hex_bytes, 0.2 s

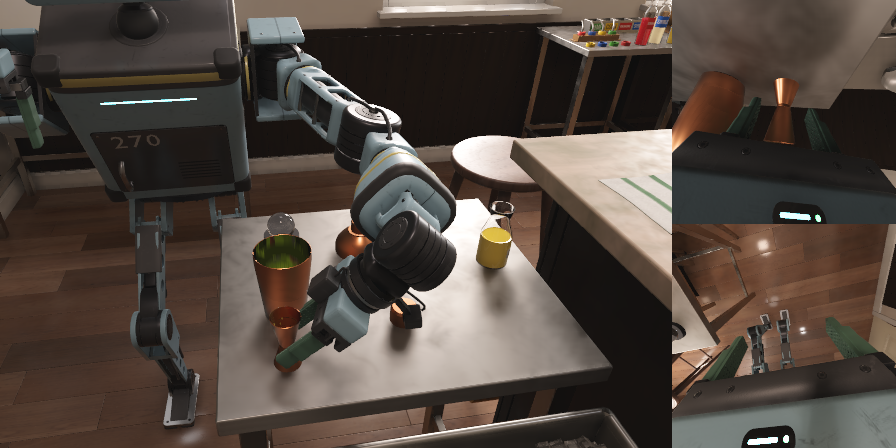R -486 299 666, 0 100 0, -98 0 -18, 110. L -51 488 476, -68 73 7, -15 -4 -99, 62. Base. Camera 535, 0 55 84, 100 -1 0

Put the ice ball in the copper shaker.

8008008008008008000006EC7C563A81683B80F5C3800800800
